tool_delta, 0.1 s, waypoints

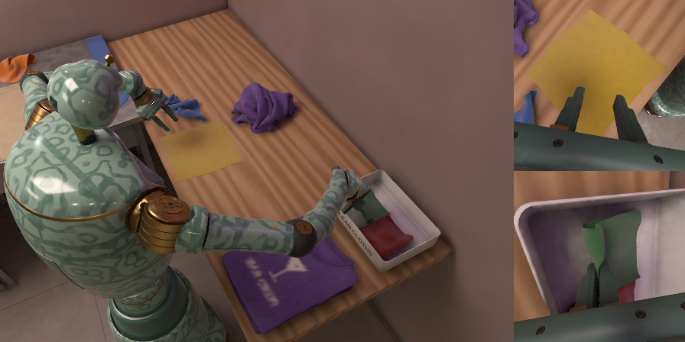R 298 1133 794, 38 90 24, 75 -45 48, 4. L -354 1043 1116, 54 83 -13, -55 23 -80, 40. Base. Camera 1984, -3 77 64, 100 3 0

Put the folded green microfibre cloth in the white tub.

R500495503504500500496 L500500500 B500500501
